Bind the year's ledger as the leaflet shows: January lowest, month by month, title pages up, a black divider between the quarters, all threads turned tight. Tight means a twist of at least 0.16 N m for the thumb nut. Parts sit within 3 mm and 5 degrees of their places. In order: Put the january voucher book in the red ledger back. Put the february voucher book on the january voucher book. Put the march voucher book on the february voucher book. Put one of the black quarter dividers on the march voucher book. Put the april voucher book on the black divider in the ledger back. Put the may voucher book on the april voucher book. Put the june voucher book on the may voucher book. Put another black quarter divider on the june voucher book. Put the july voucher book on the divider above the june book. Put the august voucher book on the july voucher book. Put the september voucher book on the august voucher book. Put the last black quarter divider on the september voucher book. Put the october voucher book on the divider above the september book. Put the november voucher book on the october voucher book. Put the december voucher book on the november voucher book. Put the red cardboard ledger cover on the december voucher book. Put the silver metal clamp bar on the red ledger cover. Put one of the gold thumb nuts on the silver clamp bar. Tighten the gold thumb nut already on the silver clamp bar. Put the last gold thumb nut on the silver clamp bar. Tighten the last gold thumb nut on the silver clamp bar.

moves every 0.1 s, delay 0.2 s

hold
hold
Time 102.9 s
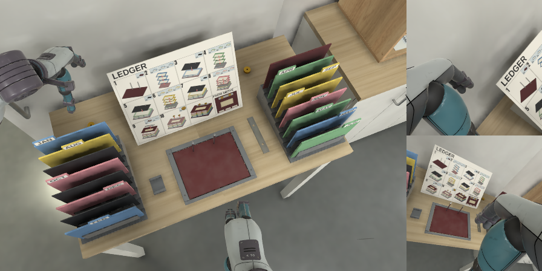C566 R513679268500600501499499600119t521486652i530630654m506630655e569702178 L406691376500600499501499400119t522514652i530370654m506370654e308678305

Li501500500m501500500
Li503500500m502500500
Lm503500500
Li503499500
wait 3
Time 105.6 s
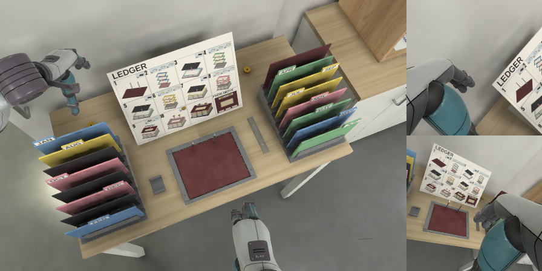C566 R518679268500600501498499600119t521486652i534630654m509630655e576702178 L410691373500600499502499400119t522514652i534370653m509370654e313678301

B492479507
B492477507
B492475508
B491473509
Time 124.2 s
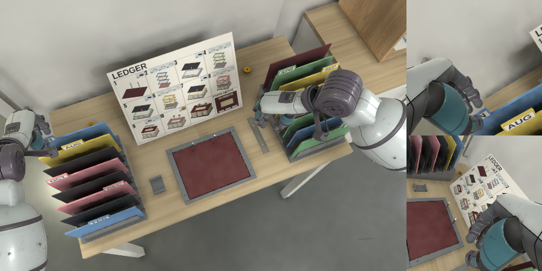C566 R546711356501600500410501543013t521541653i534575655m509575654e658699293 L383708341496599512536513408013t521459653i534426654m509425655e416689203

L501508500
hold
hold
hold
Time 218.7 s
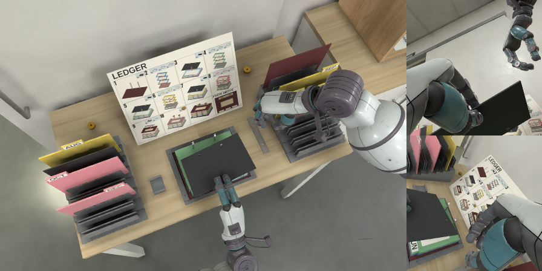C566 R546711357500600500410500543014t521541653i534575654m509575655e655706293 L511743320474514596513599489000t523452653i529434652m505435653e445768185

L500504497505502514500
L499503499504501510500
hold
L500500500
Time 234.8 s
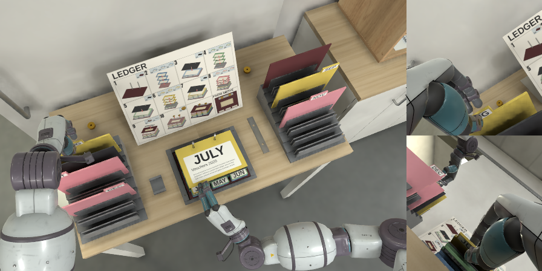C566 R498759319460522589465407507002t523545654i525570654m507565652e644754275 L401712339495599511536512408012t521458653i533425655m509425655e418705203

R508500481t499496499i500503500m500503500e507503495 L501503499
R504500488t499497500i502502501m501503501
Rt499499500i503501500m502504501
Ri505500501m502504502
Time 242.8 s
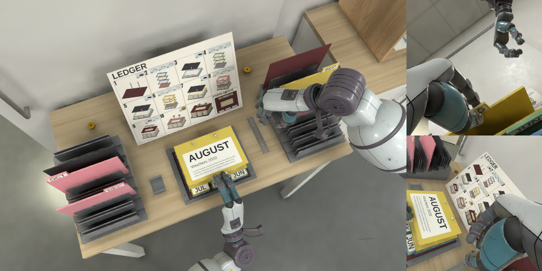C566 R549711360499600501413499549013t522541653i533574654m509574654e656707292 L510754325462504592498600495000t523452653i531433653m505433653e449768191

R529496534503518502500 L500503500486500495500
R529496534503518502500 L500502500487501495500
R529496535503518502500e510494497 L500501500491501496500
R530495537503518502500e508492498 L500501500495500498500
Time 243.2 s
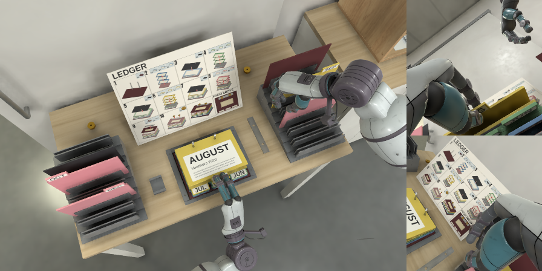C566 R561709374497600503428495569013t522541653i533574654m509574654e660706291 L510757325463521590505598479000t523452653i531433653m505434653e448769188

R531495537504518501500
R532496538504518501500
R531496537503517501500
R525496530503513501500
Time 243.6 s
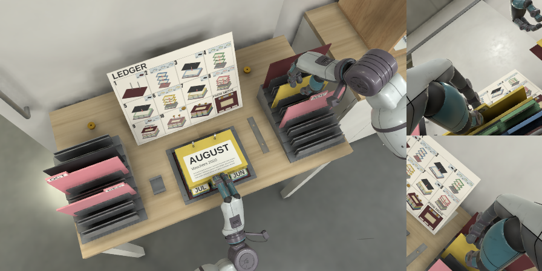C566 R573707390495600508448491585013t522541653i533574654m509574654e662703291 L510758325464528589507596473000t523453654i531434653m505434652e448768188

R518497521502509501500
R509499511502505500500
hold
R499500500
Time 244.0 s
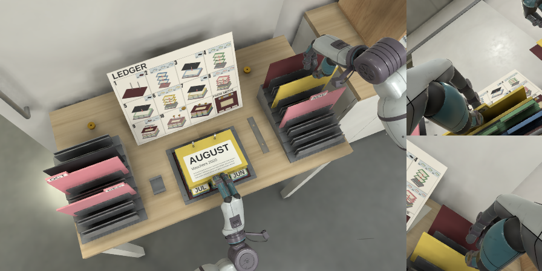C566 R583706401495599510463488592013t521541653i533574654m509574654e661702291 L510758325464528589507596473000t523453654i531434653m505434652e448768188

hold
R500501500 Lt499496499i499503499m501500500
R500508499 L500500499t500499500i500501500m500501500
R500517499 Lt500499500i500499500m499500500
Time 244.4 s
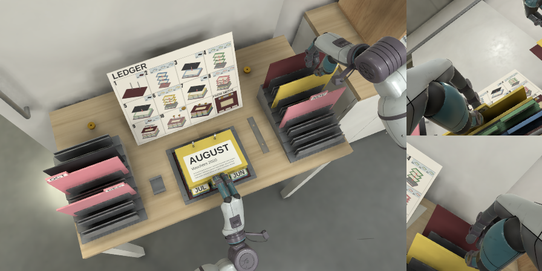C566 R583706401495599512464488592013t521541653i533574654m509574654e662702291 L510758325464528589507596473000t523453654i531434653m505434652e448768188

R500524499501500500500 L501500498t500499500m499500500
R500525500e508510495 L502500497t500499499i500499500m500499500
R501522500 L504500490t500500499i500499500m500499500e497500497
R501516500 L507499482t500502499i500497500m500497500e496501493
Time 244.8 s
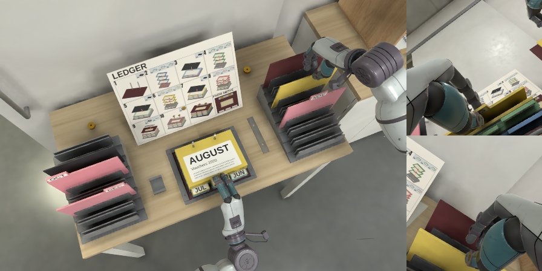C566 R582713401495599512464487592013t522541653i533574654m509574654e664706290 L510758325464528589507596473003t522456655i531432653m505433653e448769188

R499513499500500501500 L508498478i500496500m500496500e497502490
R499512499 L507501480t501502499i500498500m500498500
R500507500 L504500489t500503499i501498500m501498500
Lt500502500i501499501m502498501
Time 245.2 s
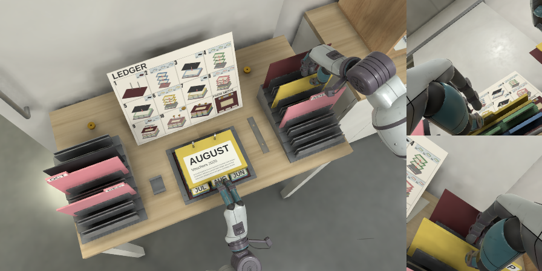C566 R583719401495599513464487592013t522541653i533574654m509574654e665708289 L512758319464528589507596473007t522457654i531429653m505430653e447769185

Lt499501500i502498501m502497501
Lm503497501
Rt501509499i496489497m497491498 Li501499500
Rt501511499i496488497 Li501499500
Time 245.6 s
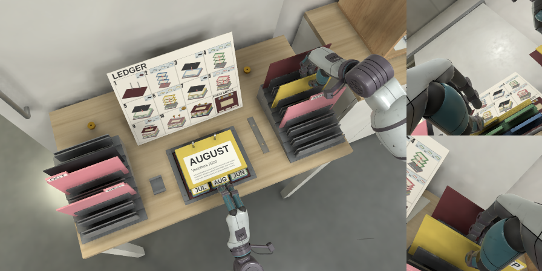C566 R583721401495599513464486592013t522541653i533574654m509574654e665709288 L513758316464528589507596473012t522460653i532427654m507427654e447770184

Rt501510499
Rt501511498i499491497m500496499
Rt502516495i499487495m501495498
Rt503522493i499485494m501493497
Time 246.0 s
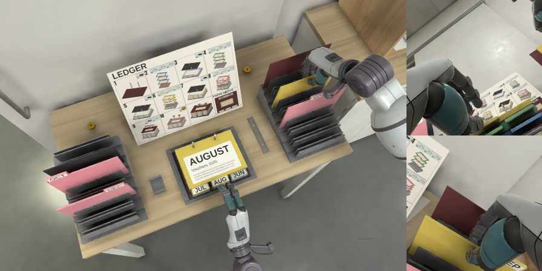C566 R583721401495599513464486592001t522546654i530567653m506568653e665709288 L513758316464528589507596473013t522459653i534426654m509425654e447770184

Rt504526490i500484493m501491496
Rt505531487i500482491m501490495
Rt505534485i500482492m501488494
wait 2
R500489500 L496494498496500498500
R499477500 L491485497492500496500
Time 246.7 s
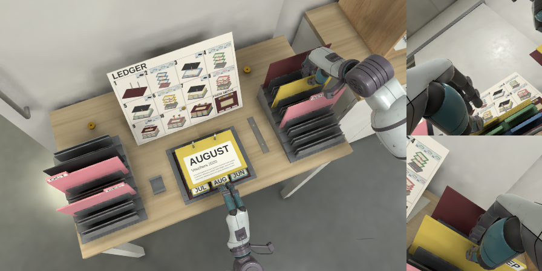C566 R583721401495599512464487592000t522548653i531567653m507567653e665709288 L513758316464528589507596473013t522459653i534426654m509425654e447770184

R495460499 L485474496488499495500e485486501
R488454495 L482468494485499493500e482482504
R472464489 L480464494483499492500e481478507
R457484483 L481465494483500492500e482477509
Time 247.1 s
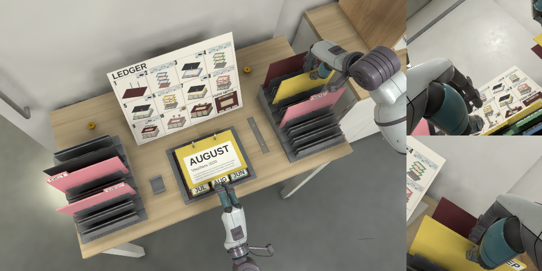C566 R581707400495599512464486592000t523548653i531567653m507567653e662703291 L508749314465544583514590459013t522459653i534426654m509425654e442765184

R447497480 L480464495482500493500e483474513
R447500480 L479465495482500493500e483472515
R446499480 L479465496482500493500e483469516
R447499479 L478468497482501493500e483466515
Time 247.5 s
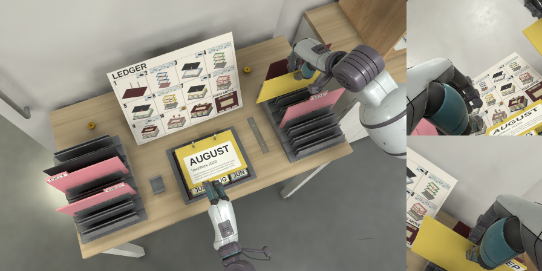C566 R561703393495599512464486592000t523548653i531567653m507567653e652702294 L500736311471566569524575438013t522459653i534426654m509425654e434755188

R447499478 L477469500482504494500
R448501477501500500500 L477472502482506495500
R452502472505500502500e481506503 L476476504482508496500
R460504465510500504500 L476479506483510497500
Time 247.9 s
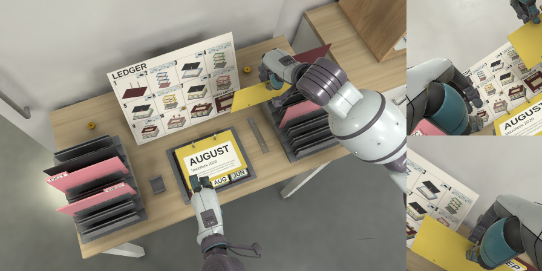C566 R540703384495599513464486592000t523548653i531567653m507567653e640703297 L491724310480584551526555420013t522459653i534426654m509425654e427741193

R475506461514499505500 L477483508485512498500
R488506460517499506500 L478486510486513498500
R496508460517499507500 L479489512488514499500
R497510461517499508500e527526486 L479492514489515499500
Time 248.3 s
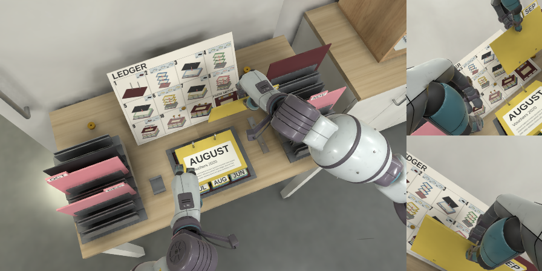C566 R527705369489594531465467588000t523548653i531567653m507567653e642710295 L482717312490594533514534407013t522459653i534426654m509425654e421728194

R496511463517499507500e524525486 L478494514489516499500
R495512464518499507500e519527486 L478495514489516500500
R495514465518499507500e516530484 L479495514489516500500
R495517467517499506500 L480495515489515500500
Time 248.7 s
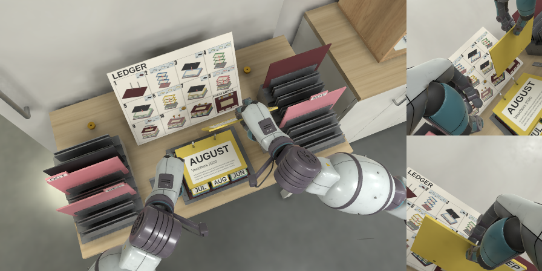C566 R525709355479582554469442576000t523548653i531567653m507567653e652721290 L473714317496598519492519402013t522459653i534426654m509425654e418720196

R495518469518499506500 L480494515490515500500
R494522471518499507500 L481496513490515500500
R493525472518499507500e505537480 L484496511492512499500
R492526474518500507500e502536479 L489497508494508500500
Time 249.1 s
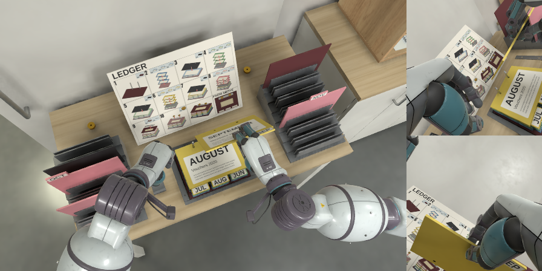C566 R523714343472566570474425561000t523548653i531567653m507567653e656731284 L466712321499600506473506404013t522459653i534426654m509425654e419714201

R492528475519500506500e500537477 L494499504
R491529477519500506500e498536476
R491533478519499506500e496535476 L500500499500500500500
R490533479519499507500e494532478
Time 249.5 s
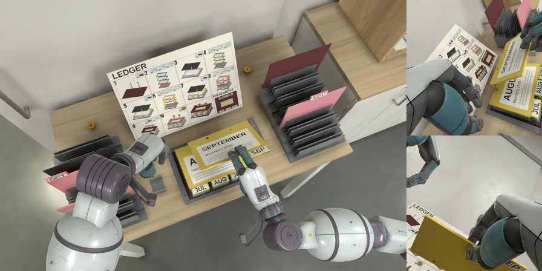C566 R520723333466543584481410539000t523548653i531567653m507567653e657746276 L462711324500600499463499407013t522459653i534426654m509425654e422710206

R491534480518500507500e491529480
R490532481517500506500e489524483
R492526484514500504500e490517488
R494518489511500503500
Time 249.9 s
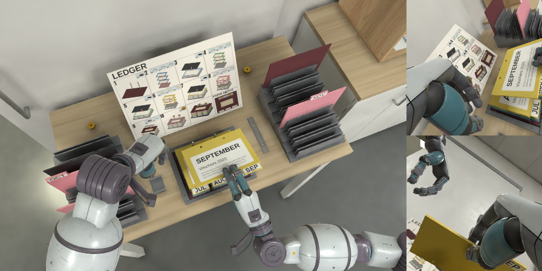C566 R516735324462517591491402515000t523548653i531567653m507567653e655759267 L462711324500600499463499407013t522459653i534426654m509425654e422710206

R497509495506500502500
R499504500
hold
hold
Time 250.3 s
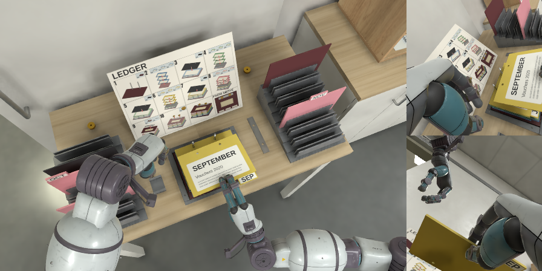C566 R514741320461504592494400502000t523548653i531567654m507567653e652765263 L462711324500600499463499407013t522459653i534426654m509425654e422710206

hold
hold
R496502510501501501500
R491503520502501502500
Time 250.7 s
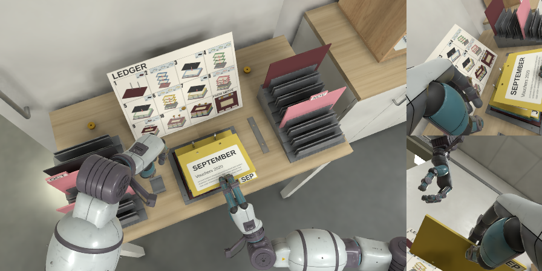C566 R514741320462504592494400502000t523548653i531567654m507567653e652765263 L462711324500600499463499407013t522459653i534426654m509425654e422710206

R489504525502501502500
R490504523502501501500e485498507
R494505515e490498505
R498506505e495501501
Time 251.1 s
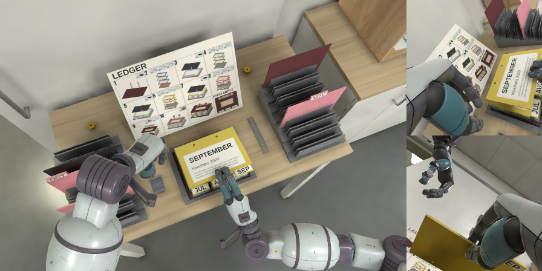C566 R510743329463501593496400500000t523548653i531567654m507567653e646765265 L462711324500600499463499407013t522459653i534426654m509425654e422710206

R500510499e498503498
R501510499e499503498
R500510500e498502498
R500510500e498503498
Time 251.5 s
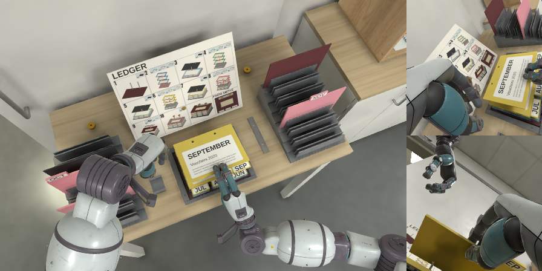C566 R510746331463501593497400499000t523548653i531567654m507567653e645766265 L462711324500600499463499407013t522459653i534426654m509425654e422710206

R500509500e498502498
R500508500e498502499
R500504500
hold
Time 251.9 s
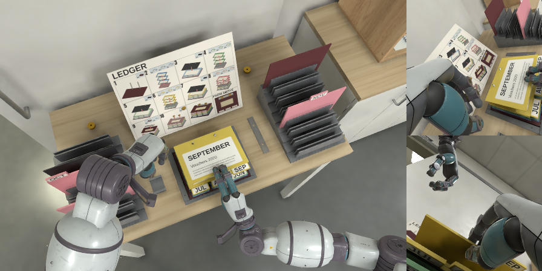C566 R510750331463501593496400500000t523548653i531567654m507567653e644766264 L462711324500600499463499407013t522459653i534426654m509425654e422710206

hold
hold
hold
R500499500497501499500 L492499501501497500500
R500499501493501498500 L482497502501493500500
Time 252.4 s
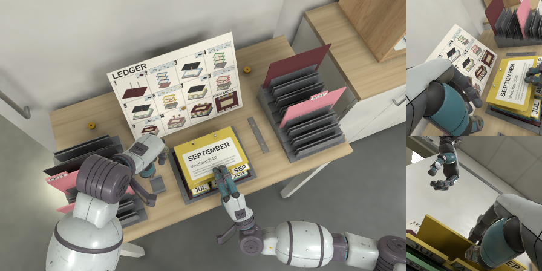C566 R510750331463501593496400500000t523548653i531567654m507567653e644767264 L462711324500600499463499407013t522459653i534426654m509425654e422710206

R500498502488500496500 L469494503501488500500
R499499502485500494500 L461493504502484500500e491492489
R500498501487500495500 L456493505502482500500
R499500500491500496500 L455493505502482500500
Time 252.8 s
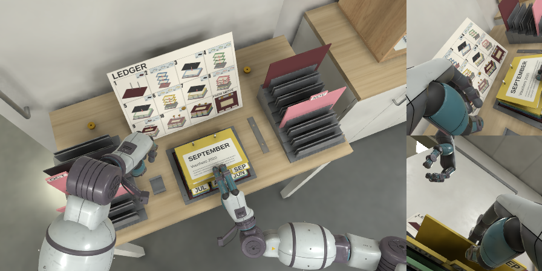C566 R510751332464514592492401512000t523548653i531567654m507567653e645767263 L453710325500600500475500403013t522459653i534426654m509425654e420710204

R500500500495500498500 L455493506502482500500
L454495506503481501500
L453499506503481501500
L451503506502482501500
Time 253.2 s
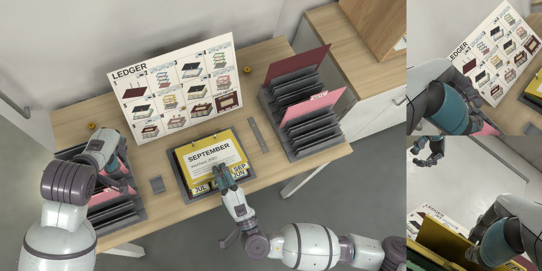C566 R509751332465526590488404523000t523548653i531567653m507567653e647766264 L432707327500600503504503400013t522459653i534426654m509425654e417706200

L450508506502483501500e496497494
L452512506502484501500e497499495
L462512505502487501500e498501496
L474510503502491501500e499502497
